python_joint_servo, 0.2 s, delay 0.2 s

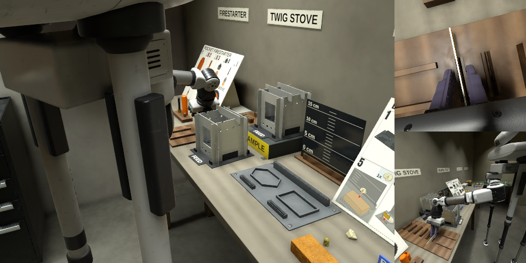R joints -70 95 103 92 112 76 -91, 777 318 35, 19 38 -91, 90 -44 0, 20. Torso joints 656. Base. Camera -136 -484 520, 68 62 -39, 65 -75 -4
arm.servo_j([-1.224, 1.651, 1.799, 1.609, 1.948, 1.322, -1.587])
arm.gripper.move(0.020)
torso.move(0.656)
base.move(0.000, 0.000, 0.000)

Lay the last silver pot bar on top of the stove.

arm.gripper.move(0.000)
